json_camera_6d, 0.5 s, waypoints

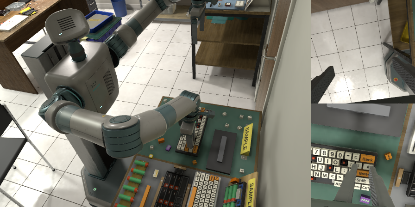R 158 173 1092, 13 70 70, -33 70 -63, 26. L 234 -374 1333, 13 70 70, -38 69 -62, 128. Base. Camera 972, -13 -70 -70
{"right": {"position": [0.158, 0.173, 1.092], "rotation": [0.933, 0.149, -0.327, -0.334, 0.697, -0.634], "gripper": 0.026}, "left": {"position": [0.234, -0.374, 1.333], "rotation": [0.918, 0.185, -0.350, -0.375, 0.690, -0.619], "gripper": 0.128}, "base": [0.000, 0.000, 0.000]}

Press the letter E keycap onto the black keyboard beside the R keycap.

{"right": {"position": [0.034, 0.111, 1.185], "rotation": [0.979, -0.141, -0.144, -0.001, 0.713, -0.701], "gripper": 0.026}, "left": {"position": [0.234, -0.374, 1.333], "rotation": [0.918, 0.186, -0.350, -0.375, 0.690, -0.619], "gripper": 0.128}, "base": [0.000, 0.000, 0.000]}
